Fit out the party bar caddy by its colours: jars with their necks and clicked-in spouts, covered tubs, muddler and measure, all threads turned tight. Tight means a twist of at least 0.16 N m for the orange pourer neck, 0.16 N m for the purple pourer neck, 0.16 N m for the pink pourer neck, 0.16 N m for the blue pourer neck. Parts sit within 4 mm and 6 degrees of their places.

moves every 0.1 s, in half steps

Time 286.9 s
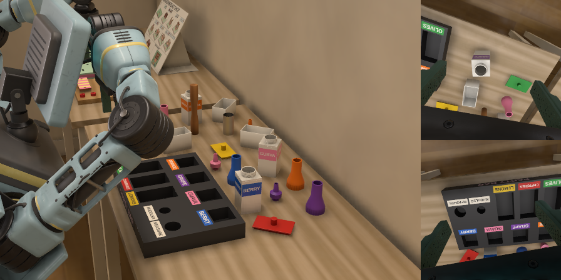C526 R440638560499600500458499591110e464612493 L411634649499600500459500591110e338605649

hold
R500496500 L500496500
R500488500e508506512 L500488500e498488498
R498478500e513506518 L498478498e496476496
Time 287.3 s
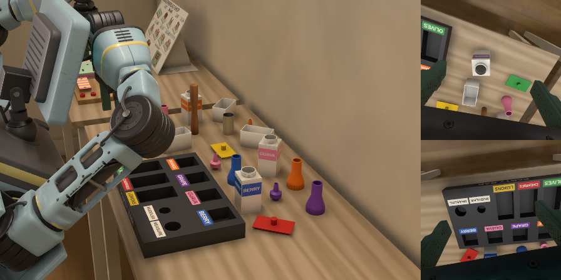C526 R440636560499600500458499591110e465612494 L411632649500600500459500591110e338604649

R498468500e511496518 L498468498e496466496
R498460498e506486516 L498458500e498458494
R500450500500500498500e500474512 L500450500e500452492
R500446500e494464508 L500446500500500498500e500452490
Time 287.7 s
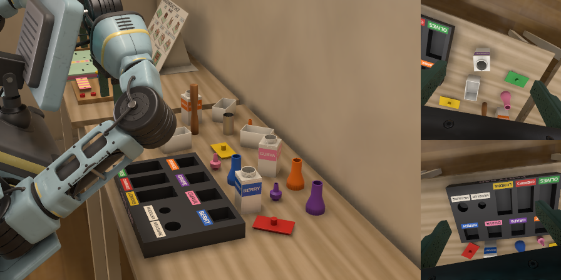C526 R440626560500600501458500591110e466609497 L410622649500600500459500591110e338595648

R500450500e490456500 L500450500e500454492
R498456500e492458496 L500456500e500458494
R500458500e492458496 L500458500e500458494
R500460500e494460496 L500460500e500458496
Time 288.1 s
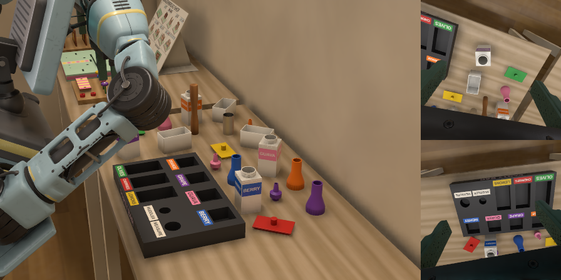C526 R439616560500600500458500591110e464599497 L410612649500600500459500591110e338585646

R500460500e494460496 L500460500e498458496
R500458500e494458496 L500456500502500500500e498456494
R500456500e492456496 L498456500e498456494
R500458498e494460496 L498458500e498458496
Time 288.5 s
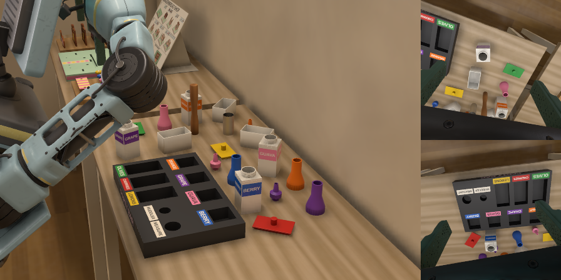C526 R439607560500600500458500591110e462590497 L410602649500600501459499591110e338576645

R498458500e494460496 L500460500e498456496
R500454500e492456496 L500454500e498452494
R500454500e490454496 L500452500e498450492
R500458498502500498500e492458496 L498458500e496452494
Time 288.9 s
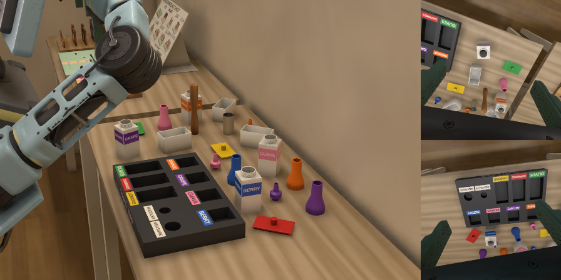C526 R439597560500600501458500591110e460580496 L410592649500600501459499591110e337565644

R498458500e492458496 L500460500e496454494
R500458500500500500500e490458496 L500460500e496454494
R500460500e488458496 L500460500e498452494
R502466500e490464496 L502466500e498452494
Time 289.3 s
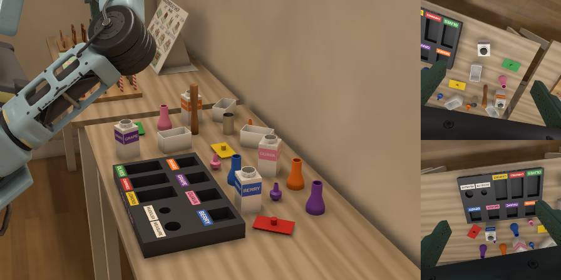C526 R439588560501600501458499591110e458571495 L410583649500600501459499591110e337555642

R504476502e492468494 L504476502e498454496
R506490502500500502500e494482496 L506490502e500472500
R504500502 L506500502498500502500
R504504502498500502500
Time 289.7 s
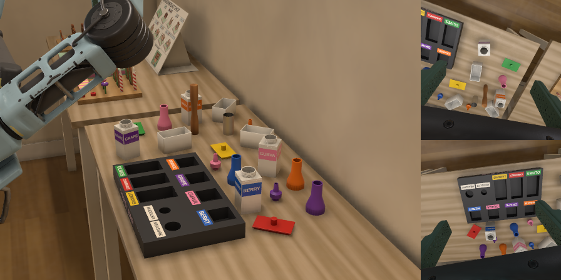C526 R440587560499600500458499591110e458567494 L411582649499600500459500591110e337549642

L500496500
R496494500
hold
R500500496 L496498500
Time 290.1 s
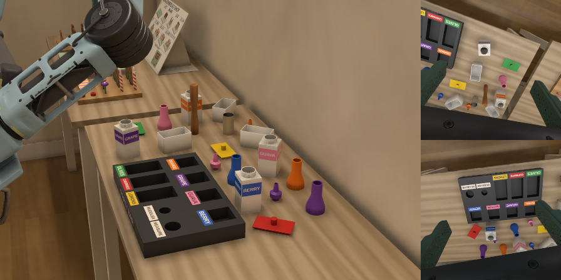C526 R440586560499600500458500591110e457567494 L411582649499600500459500591110e338549642

R508508484500504500500e503494476 L482498507
R515518464500508500500e506488446 L464498513
R524530435502512498500e507482406 L435498522
R534542411502516498500e499474376 L411498529
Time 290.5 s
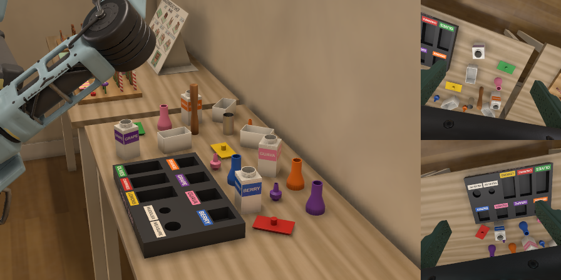C526 R445592550500600501464499593110e459565483 L400582653500600500459500591110e330552644

R539550397500518500500e498492370 L395502533e412536518
R541552395500520502500e507520380 L391506535e408526499
R541554397500520502500e509542390 L395520537e405516479
R543552395500520500500e503548392 L399532535e407512467
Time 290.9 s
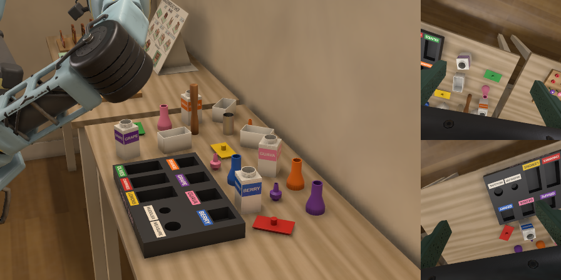C526 R454604527499600501479499598110e460568456 L378585661500600500459500591110e310558644

R543554395498518500500e495552396 L407552533e413520466
R541552395498518498500e487554398 L415568528e419524468
R541552397500520498500e479558401 L429586526e429538482
R543554397500520500500e469560405 L443594522e440550496
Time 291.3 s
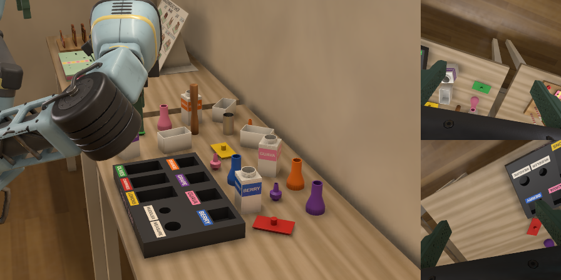C526 R463616504500600501493499600110e457581432 L360601667500600500459500591110e293564639

R543556397498520500500 L458604515e452554499
R543554395498520500500 L468608513e460544497
R541554395498518500500 L472610511
R541552397500518500500 L472608511502500500500
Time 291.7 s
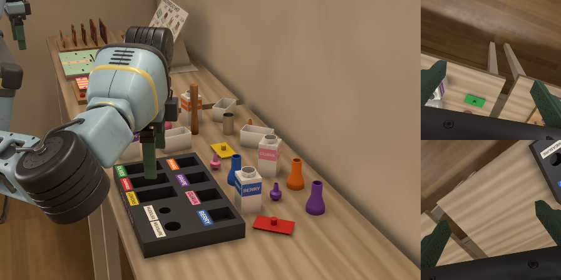C526 R472628481500600501508499600110e448594414 L353625669500600500459500591110e283574639

R539556401500520500500 L474606511
R537556409498518498500 L476598509
R526550437498512498500 L480574507
R515538466 L486548504
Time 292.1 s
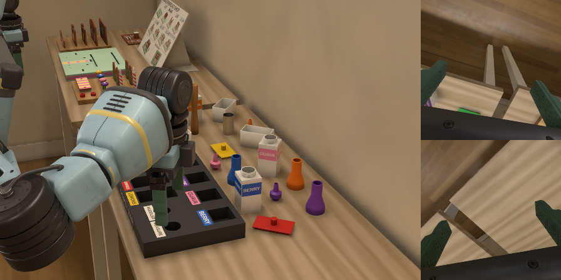C526 R479639464500600501519499598110e438605403 L349644671501600500459500591110e280578637

R508520488500502500500 L494522502
R502506498 L498506502
hold
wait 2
B503502500
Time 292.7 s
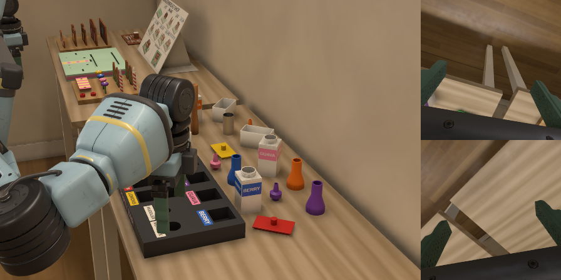C526 R479641464500600501519499598110e436606403 L348646671501600500459500591110e280578637

B507507501
B512512502
B518517502
B523521503
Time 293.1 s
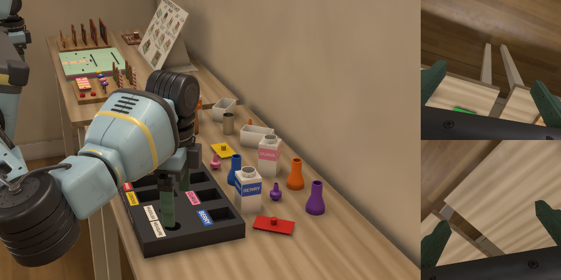C526 R482641470500600501519499598110e439606409 L350646677501600500458500591110e282578643

B526525503
B530528504
B533531504
B535533505
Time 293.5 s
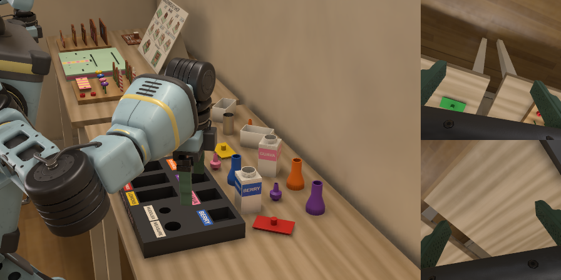C526 R489641488500600501518499598110e447606426 L355646693501600500457500590110e287578659

B537536505
B539537505
B539537505
B539537505
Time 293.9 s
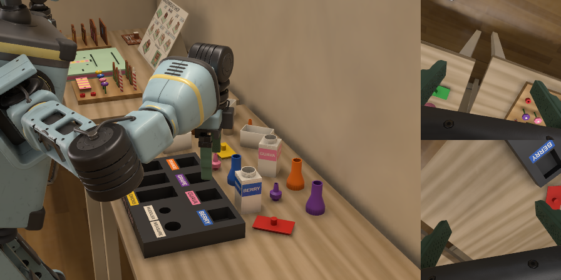C526 R498641512500600501516499599110e457606449 L361646715501600500456500590110e294578679

B538536505
B537534504
B535532504
B532530504
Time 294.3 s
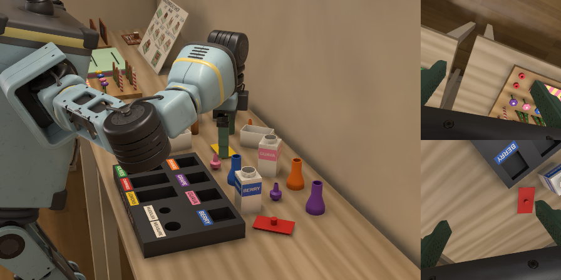C526 R507641535500600500515500599110e467606471 L367646736501600500455500589110e300578699

B528527504
B524523503
B519519502
R500500496 B515514502
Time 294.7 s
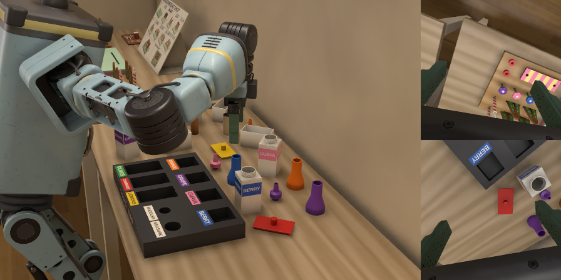C526 R512641550500600500514500599110e473606487 L370646750500600500454500589110e304578712

B510509502
B505505501
hold
hold
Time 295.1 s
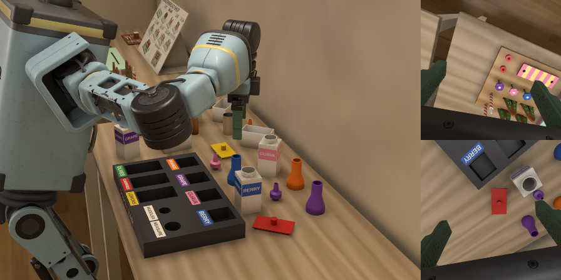C526 R514641554500600500514500599110e474606491 L371646754500600500454500589110e304578716

hold
hold
hold
hold
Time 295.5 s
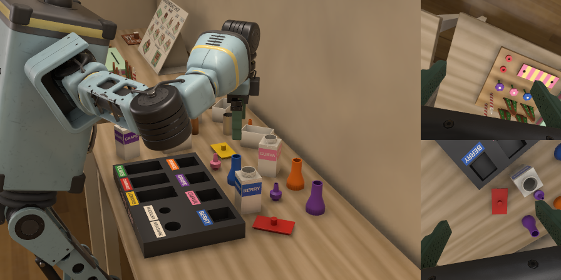C526 R514641554500600501514499599110e474606490 L371646753500600500454500589110e304578716

hold
L502498500
L508488498
L522480493500502500470
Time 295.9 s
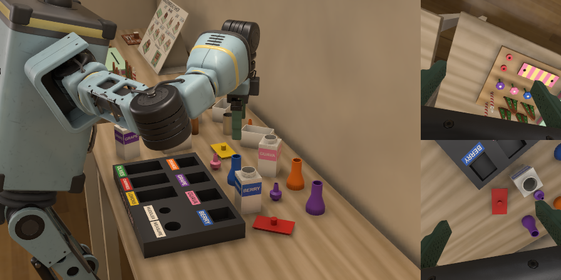C526 R514641554500600501514499599110e474606491 L372644753500600500454500589110e305578716

L556490482500518500500
L589508473500534500500
L607522471500542500500
L609528469500544500500
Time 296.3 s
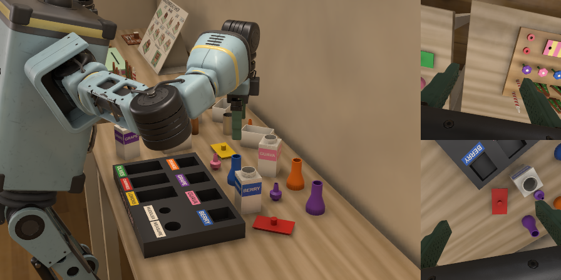C526 R514641554500600500514500599110e474606491 L391646747500600500478500597080e314584729

L595526471498538500500
L579522476498532500500
L569520478500528500500
L569520478500528500500
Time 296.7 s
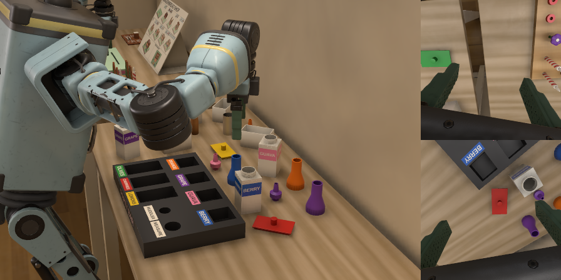C526 R514641554500600501514499599110e474606491 L408651742500600500502500600080e330606744

L571520478500528500500e593614531
L573520478500530500500e593574519
L585522474500536500500e598546515
L601528467500542500500e608528511
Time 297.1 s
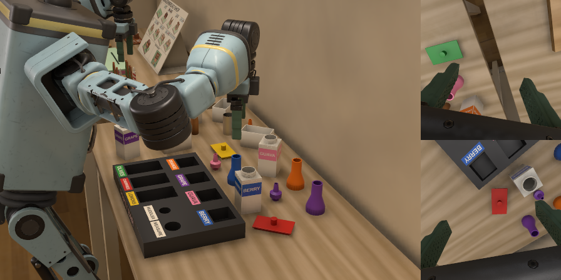C526 R514641554500600500514500599110e474606491 L426655737500600500527500596080e351625750

L611530467500546500500e610508507
L613528467500546498500e606490501
L611530467500544500500e606496493
L609530467500546500500e608510483
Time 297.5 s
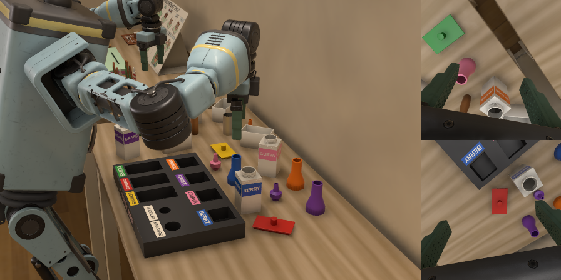C526 R514641554500600500514500599110e474606491 L451661730499600500558501581080e376625750

L611530467500546498500
L611532467500546498500
L605534469500544498500
L597542471500542498500
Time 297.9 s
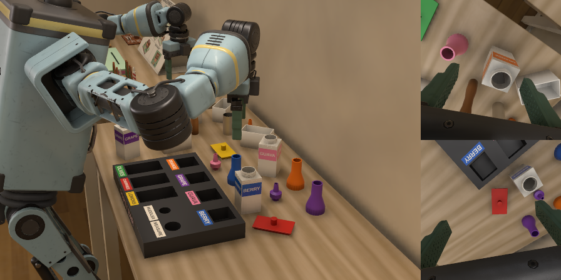C526 R514641554500600500514500599110e474606491 L474668723500600500582500557080e399629743

L571544478500532500500
L540542489500518500500
L514528498
L502512500
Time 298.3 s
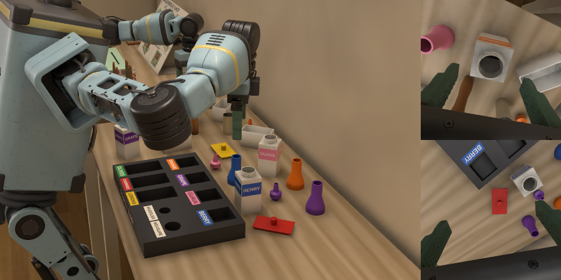C526 R514641554500600501514499599110e474606491 L482675721499600500588500547080e408631737

L500502500500500498500
hold
L500502500
L498514502
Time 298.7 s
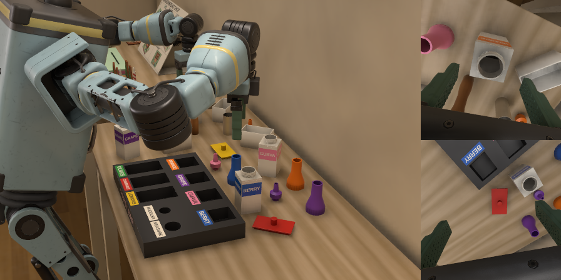C526 R514641554500600501514499599110e474606491 L482676721500600500589500546080e408631737

L494532504498500500500
L494552504
L498568502
L500564500
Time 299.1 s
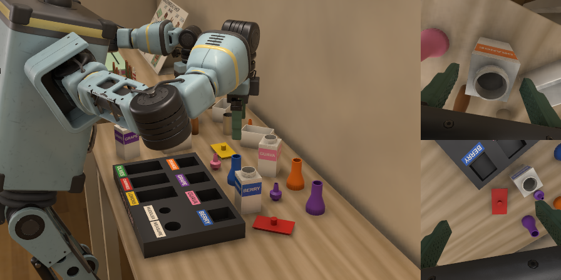C526 R514641554500600501514499599110e474606491 L481688721500600499589500546080e406636736

L500548500
L500524500
hold
L500500502
L500500502500500500472
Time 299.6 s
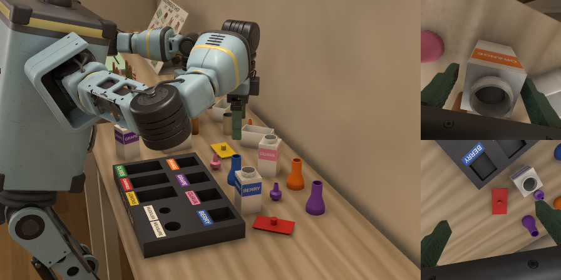C526 R514641554500600501514499599110e474606490 L481693721500600499589500546080e406639736

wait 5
L500500500500500500495
hold
hold
hold
hold
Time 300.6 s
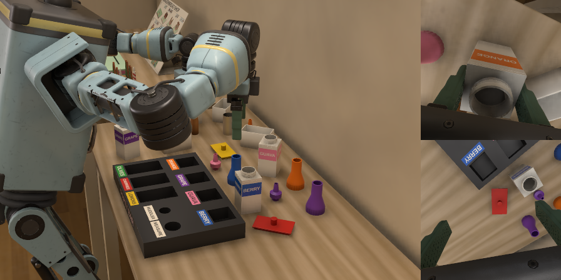C526 R514641554500600501514499599110e474606491 L481693722500600499589500546055e406639736

L500480498e500486506
L504456496
L524432485
L549422469500502500500
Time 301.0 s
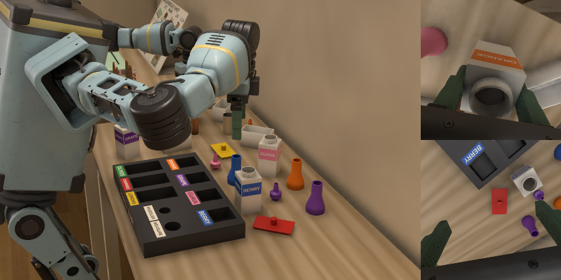C526 R514641554500600500514499599110e474606491 L483684720500600499589500546055e408635736

L575432454500504500500
L588452439500504500500
L580470420502506500500
L561476402502506498500
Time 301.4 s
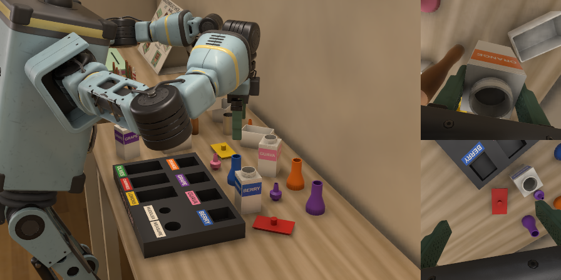C526 R514641554500600500514500599110e474606491 L500673707500600500590501543055e426628723

L531486389500504498500e545490447
L503492382500504500500
L481500380500506500500
L469506381500506500500
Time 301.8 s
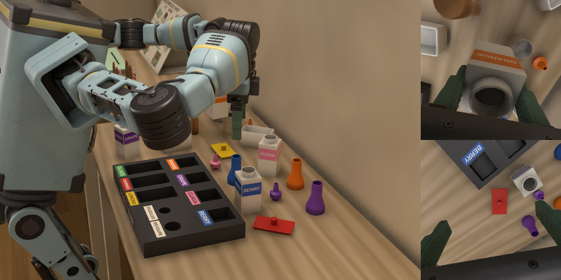C526 R514641554500600501514499599110e474606490 L502671682500600500592500540055e433628713

L463506383500504500500
L459504383500504500500e515504472
L459504385500506500500e519492471
L459504385500506500500e521498459
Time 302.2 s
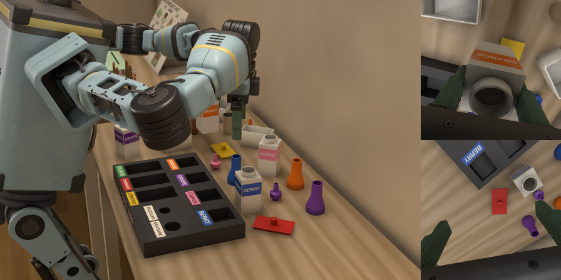C526 R514641554500600501514499599110e474606491 L495672660501600501593499537055e437630707

L457508385498506500500e523508449
L459506385498506500500e525490447
L459512389e524490443
L463514399500504500500
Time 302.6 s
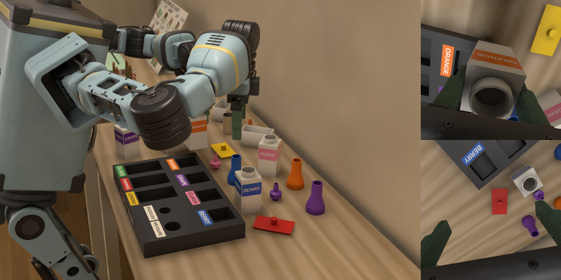C526 R514641554500600501514499599110e474606491 L484674631500600500594500533055e442629695

L474526429
L487528462500502500500
L494520486
hold
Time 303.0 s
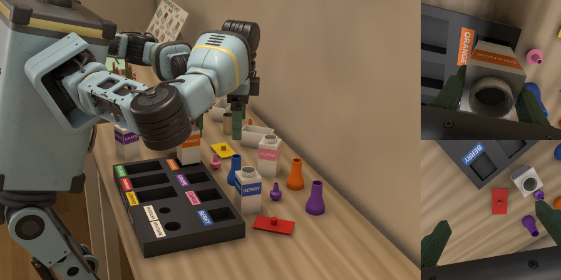C526 R514641554500600501514499599110e474606491 L481679621500600501595500531055e443632688

hold
hold
L500498502
L496498506498500500500
L494500508
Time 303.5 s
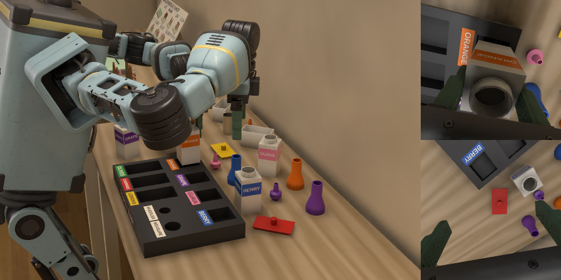C526 R514641554500600501514499599110e474606491 L480679621500600500595500531055e443632689

L496506506498502502500
L500508500
L500510498500500500500
L500510498
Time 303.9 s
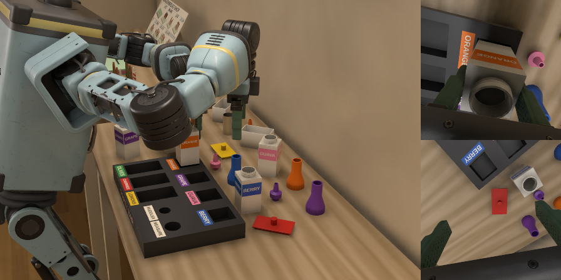C526 R514641554500600501514499599110e474606491 L480681622500600499595501531055e443633689

L500510500
L500510502
L500510502
L500510500
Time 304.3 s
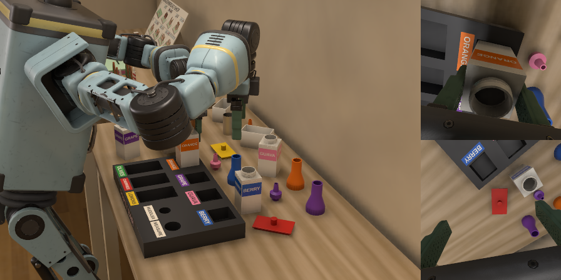C526 R514641554500600501514499599110e474606491 L480683622500600499595501531055e442635690

hold
hold
L500512500
L500526500
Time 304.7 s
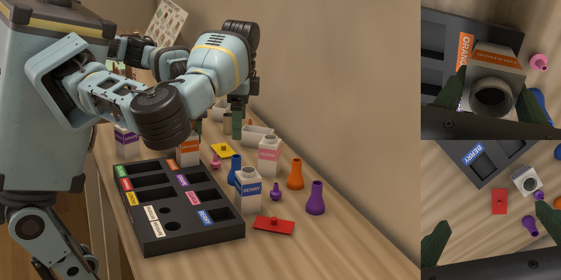C526 R514641554500600501514499599110e474606491 L480685622500600499595501531055e442635689

L500532500
L500528500
L500518500
L500506500500500500515
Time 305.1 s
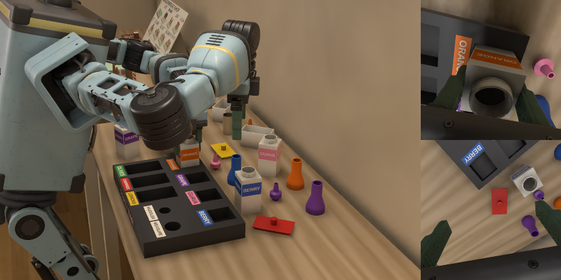C526 R514641554500600501514499599110e474606491 L480690622500600499595501531055e441638689

hold
hold
hold
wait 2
R506490508 L500482500
